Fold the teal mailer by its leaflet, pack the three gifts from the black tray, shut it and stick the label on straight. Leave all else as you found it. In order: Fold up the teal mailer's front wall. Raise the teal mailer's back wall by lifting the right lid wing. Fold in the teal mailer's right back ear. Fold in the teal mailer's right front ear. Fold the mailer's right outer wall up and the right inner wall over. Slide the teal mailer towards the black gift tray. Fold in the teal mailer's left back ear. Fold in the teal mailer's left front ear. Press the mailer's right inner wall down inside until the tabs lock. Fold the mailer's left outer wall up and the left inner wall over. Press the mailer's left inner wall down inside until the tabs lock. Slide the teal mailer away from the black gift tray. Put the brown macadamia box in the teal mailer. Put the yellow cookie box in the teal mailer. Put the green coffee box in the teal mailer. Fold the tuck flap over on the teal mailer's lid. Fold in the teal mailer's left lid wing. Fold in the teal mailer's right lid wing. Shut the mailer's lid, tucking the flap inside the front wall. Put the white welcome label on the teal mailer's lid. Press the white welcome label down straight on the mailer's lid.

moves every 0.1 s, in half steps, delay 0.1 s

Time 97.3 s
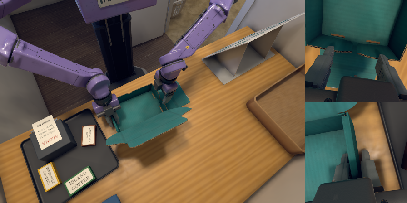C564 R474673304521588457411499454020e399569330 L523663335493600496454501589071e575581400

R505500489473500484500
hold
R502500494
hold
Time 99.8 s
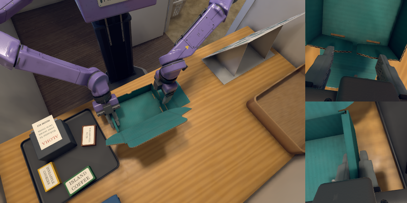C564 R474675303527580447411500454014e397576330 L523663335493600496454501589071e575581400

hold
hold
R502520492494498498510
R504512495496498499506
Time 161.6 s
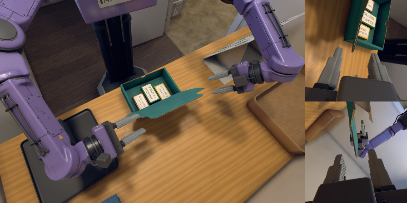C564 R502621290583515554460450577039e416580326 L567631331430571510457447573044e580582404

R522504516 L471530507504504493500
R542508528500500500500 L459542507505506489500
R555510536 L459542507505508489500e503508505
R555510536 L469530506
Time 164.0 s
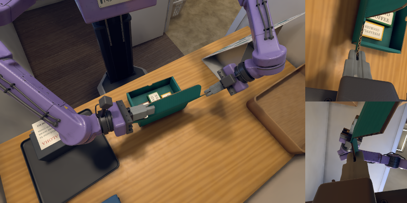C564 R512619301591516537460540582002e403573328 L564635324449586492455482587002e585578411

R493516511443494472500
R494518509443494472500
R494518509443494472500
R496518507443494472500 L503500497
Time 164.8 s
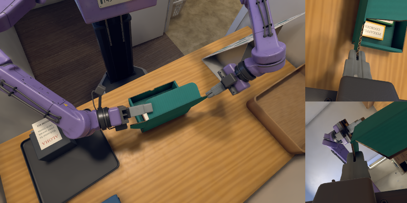C564 R511622303595507530482591538002e396581329 L565635322451586486455489589002e587577413

R498520499443496472500
R499520498441496472500
R501518496445498475500
R501514498460500481500
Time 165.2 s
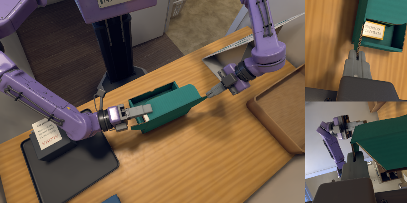C564 R510625303595501530497600507002e396587330 L565635322452586485455490589002e587577413

R501506498481500493500
R499494498518500511500
R501482498550500528500
R501474496574500539500
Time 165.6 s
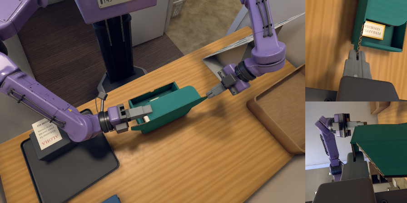C564 R511626303595500530499600501002e396589329 L565635321451586485454490588002e587577413

R496472491582500543534
R463472477570498540500
R427472464549494532527
R415478462504480522500
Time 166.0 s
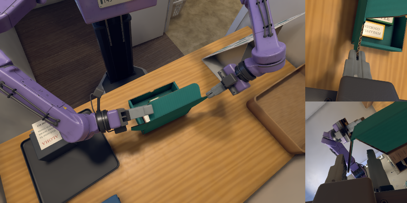C564 R508621301594509533477588541041e397581329 L565635322451586485455489588002e587577413

R429486470463462513500
R453496481432450504500
R471502486421444501500
R480506490416442498500
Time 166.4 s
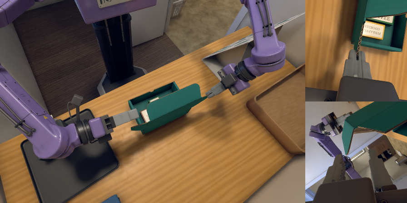C564 R497619296585523547465591520041e397577329 L565635321451586485455489588002e587577413

R482506489416442498500
R484508489414442497500
R487506488414444495500
R489508487414444495500
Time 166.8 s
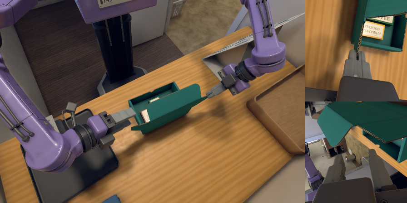C564 R494620294569547555468588465041e406573328 L565635321451586485455489588002e587577413

R490508485416444496500
R490506483416444496500e502470507
R491506481416444496500e491470510
R491504479416446496500e481474509
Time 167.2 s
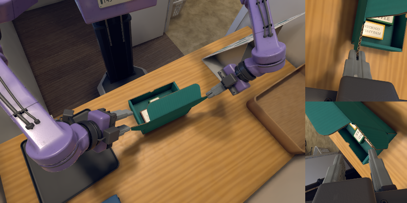C564 R492622291554570547489561421041e409568328 L565635321451586485455489588002e587577413

R491504479418446496500e476472512
R495502480429454495500
R494502484443464497500
R497500489463478498500
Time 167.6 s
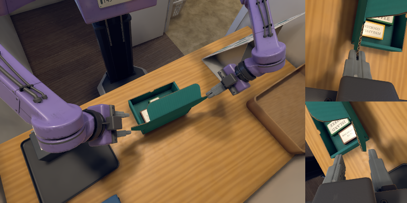C564 R491622288546585526516521404041e406564330 L565635322451586485455489588002e587577413

hold
hold
hold
hold
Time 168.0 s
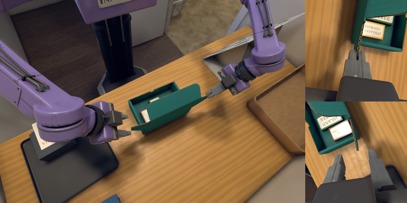C564 R491622287544588519523510403041e403563331 L565635322451586485455489588002e587577413

hold
Re493520496
Re492532492
Re488540492
hold
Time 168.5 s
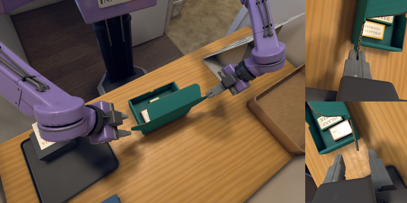C564 R491622287544588519523510403041e403565330 L565635322451586485455489588002e587577413

hold
hold
hold
R505510504500498500496
R512524508
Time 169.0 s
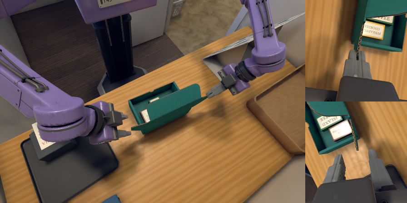C564 R491622287544588519523510403041e402568330 L565635322451586485455489588002e587577413

R522546512500496500500
R529560516501496498500
R527560516
R522548512
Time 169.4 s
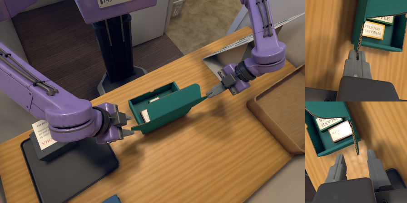C564 R494628288544588520525510404037e404570329 L565635322451586485455489588002e587577413

R514530508500498500500
R507514504500498500463
hold
hold
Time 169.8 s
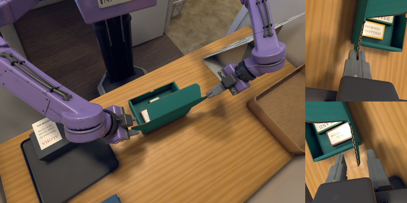C564 R497634290544587521526510404022e406572328 L565635322451586485455489588002e587577413

hold
L499498502500498500500
R501500498500494500500 L496498507501484498500
L490498514501464496500
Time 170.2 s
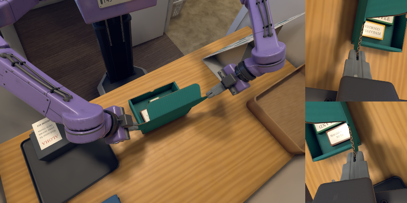C564 R497635290544587521526510404002e406572328 L565635322451586485454489588002e587577413

R499498510498522501500 L482496520502440494500e533468561
R498498522496556505500e452472516 L477496525504420493500e531454569
R499496535496586507500e444450524 L468494527505408491500e521440562
R501496542495596509500e462434527 L463494523505400491500e501424542
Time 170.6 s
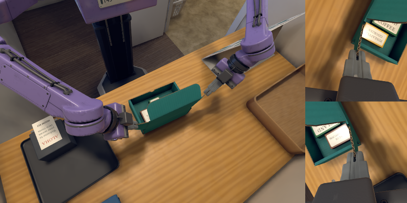C564 R497634291546588513511509401002e404571329 L563635325462588471427490568002e592573422

R505496541495600509500e491418526 L460496518505400491500e481410516
R512498541495598509500e526406528 L459496512506402491500e459402489
R517498538495596509500e559398528 L461496508506404491500e439398467
R522498535495592509500e587398532 L462498502506408491500
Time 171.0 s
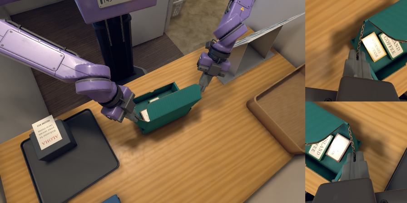C564 R498634298541590486456506411002e400559333 L557634328487590459402494517002e590559427

R523500531496588507500 L463498498502412492500
R522502527493582504500 L466500497500418492500
R517504528488570499500 L468502502492430490500
R511508528481558495500e594438552 L471504507485442488500e401442459
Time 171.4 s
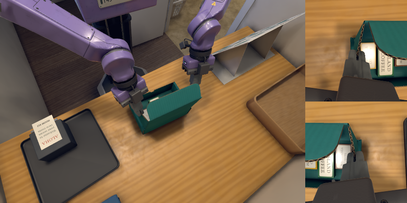C564 R501634303525591466418501442002e415543339 L551634328512591460405499468002e576544418

R502512532474542489500 L473510515475460487500
R493516533469526483500 L477514525469474485500
R484522535463514482500 L479520532463486482500
R479526538460506479500 L482522537460492481500
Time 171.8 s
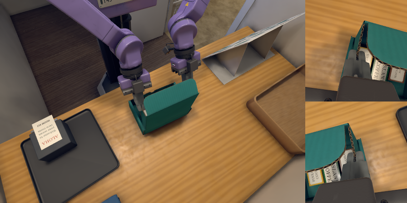C564 R502635308521583448407500462002e429533347 L546636330529583452415500448002e561535412

R477530537458502478500 L482528537458496478500
R478534534458500478500e532536473 L484530537456500478500
R481534530458498478500e524562451 L487532534458502478500e497546451
R484534527460496479500e504592424 L486532529460506481500e563590453
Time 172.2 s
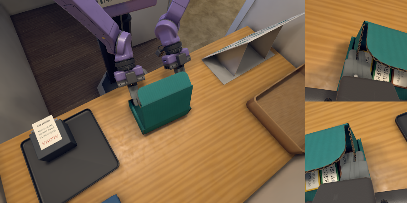C564 R498640314530565430408502462002e436533350 L543640336539565435415498448002e551533408

R487534524463494482500e469630400 L487532524463506482500e626642464
R490534522465496484500e440664393 L492532521465504482500e655680480
R489532518466496487500e430676406 L495530517468504481500e635688497
R488528513470496488500e437660433 L498526516472504482500e600670513
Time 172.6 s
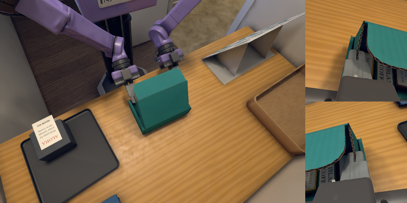C564 R496645318538545419409503459002e434550336 L541646340542546422413497451002e565551402

R490520508479496492500e454608463 L499516512481504487500e556614513
hold
L501500504495500496500
hold
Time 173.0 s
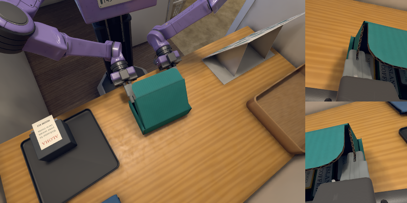C564 R495648319542534416410502456002e426571327 L541648342543535417412498453002e578573403

R498502499500502500500
hold
hold
hold
L502500501499498502514
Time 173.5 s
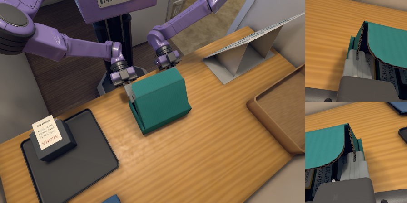C564 R495648319542534416410502456002e425572327 L541648342544534417412498453002e578573403

hold
hold
hold
L497500510
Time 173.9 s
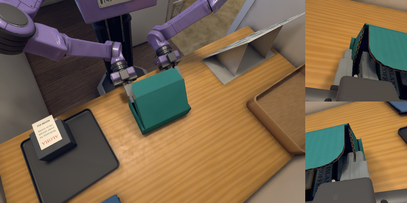C564 R495649319541534415410502457002e425572327 L541648342544535417412498452016e578573403

L494498523501502498500e510516509
L489494547505502497504e527528524
L486484569511500497500e535524532
L487472577528492495500
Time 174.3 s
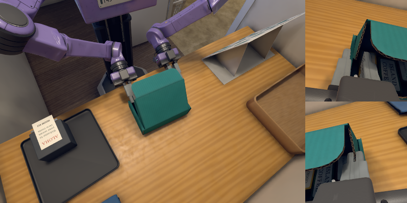C564 R495649319541534416410502457002e425572327 L540648347544535417412499453020e580575404

L493454571548484492500
L498440560567480491500
L500430552577480490500
L496426545581490491540e496424522
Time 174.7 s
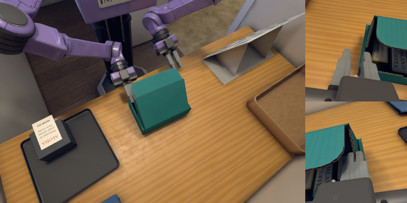C564 R495649319541534415410502457002e425572327 L539641358551553433416515448020e583573409

L495422534581506491540e502438530
L493422519578522494536e515458537
L493424504573538497500e519478536
L493428494568550502500e524496535
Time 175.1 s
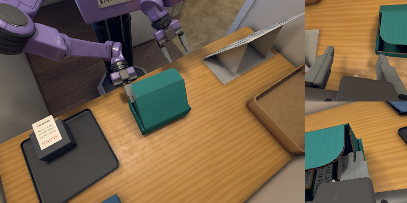C564 R495649319541534415410502457002e425572327 L539629363553574460416540464071e584562414

L493434486561558504500e523508529
L492440477556564509500e519518520
L489446470551566512500e509522505
L483454462546570515500e504528493
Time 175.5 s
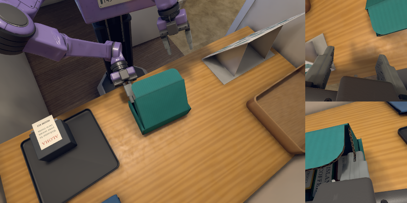C564 R495649319541534415410502457002e425572327 L537618361540588473410543507071e587562419

L477464454541572517500e499534481
L468480444533574523500e494550469
L457498428523574529500e488566459
L447520413515572537500e482590452
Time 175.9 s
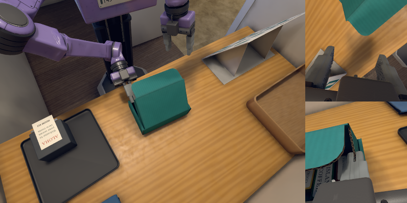C564 R495648319541534415410502457002e425572327 L533612353521596482418527551071e587567416

L436538400505570543500e475610448
L431552394500566548500e464618449
L429562396497562549500e455616453
L440568417495550540500e454604463
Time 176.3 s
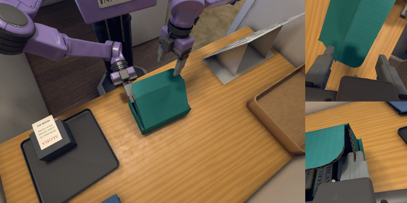C564 R495648319541534415410502457002e425572327 L523618337490598485440506580071e583583408

L457574451495532526500
L476570483496516514500
L489558501
R500500500501500498514 L495540505
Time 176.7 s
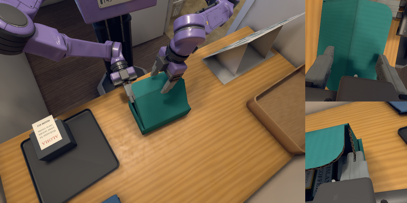C564 R495648319541534415410502457002e425572327 L516629329473595487455499590071e578597404

hold
R500500500500500500500
hold
R494498507
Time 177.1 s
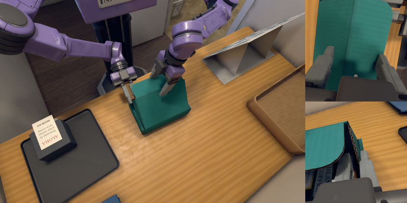C564 R495649319541534416410502457016e425572327 L516633330472595487456500590071e578600405

R487496519e483512495
R468496533503498503504e460520495
R449494542508496508500e429522495
R434492528521494522500e393492504
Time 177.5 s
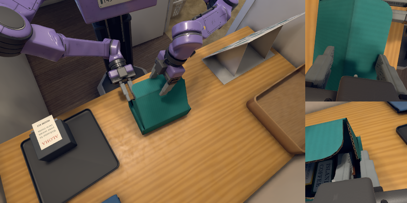C564 R492648322541535416410502456020e423573327 L516633330472595487456500590071e578600405

R430490500536492537500e372438521
R432488467550488547500e365394546
R440486446559484551500e380372567
R461480423560480547508e411386569
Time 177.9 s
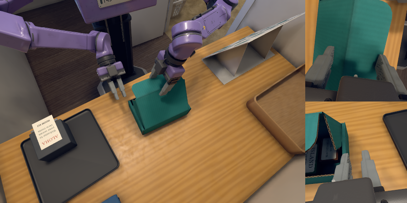C564 R481647321535559427413492452020e405567329 L516633330472595487456500590071e578600405

R491474396552478537500e457412552
R524470372541476524500e501442527
R551470356528476512500e537470502
R568472350519474505500e554498484
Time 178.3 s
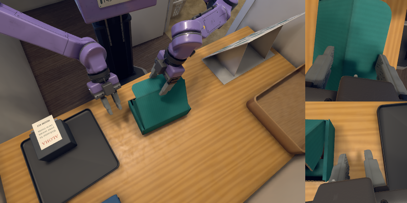C564 R479644305527583451421490439028e394551338 L516633330472595486456500590071e578600405

R575476353514472502500e562524469
R583490371514462504500e565552460 L500502500
R590510404511444507500e566576454
R593532447510430509500e566592456
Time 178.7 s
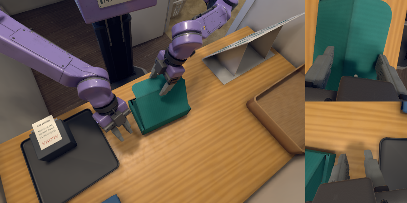C564 R491640282533587464433495426028e404553334 L516633330472595486456500590071e578600405

R590550489508420510500e564592463
R582560520507416512500e566588472
R576564539505414514500e569580482
R572566549503414513500e574580487
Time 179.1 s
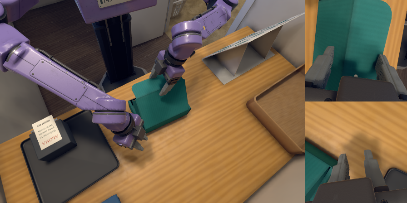C564 R505647279538591484470496405028e415567328 L516633330472595487456500590071e578600405

R571564552503416513500e585578494
R569564552503416513500
R569564552505418512500
R564558553504430509500
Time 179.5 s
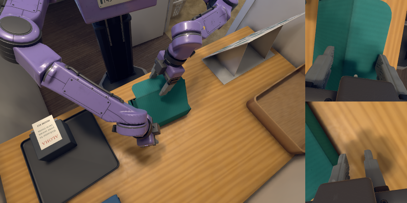C564 R517658287534594503518497402028e428580327 L516633330472595487456500590071e578600405

R558550555502450507500
R546538552501472504500
R534526542
R521516529
